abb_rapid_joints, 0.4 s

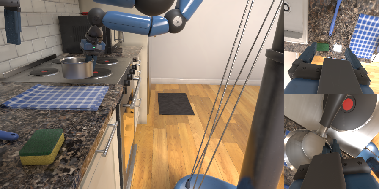R joints -12 28 72 -13 -86 62, 653 -142 983, 28 -17 -94, -76 -64 -11, 11. L joints 11 45 74 2 -109 -10, 687 321 1152, 17 0 -99, 0 -100 0, 94. Torso joints 817. Camera 346 731 1204, 7 -93 -37, -100 -8 0
T_ROB_R: MoveAbsJ [-12.5,27.9,71.7,-13.3,-85.6,62.4], vmax, fine, tool0;
T_ROB_R: g_MoveTo 11.3;
T_ROB_L: MoveAbsJ [10.5,44.9,74.2,1.8,-109.4,-9.8], vmax, fine, tool0;
T_ROB_L: g_MoveTo 94.0;
Set_torso [817.4];

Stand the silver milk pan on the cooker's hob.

T_ROB_R: MoveAbsJ [-1.9,24.1,77.9,-11.1,-85.9,53.5], vmax, fine, tool0;
T_ROB_R: g_MoveTo 0.0;
T_ROB_L: MoveAbsJ [10.5,44.8,74.4,1.8,-109.5,-9.8], vmax, fine, tool0;
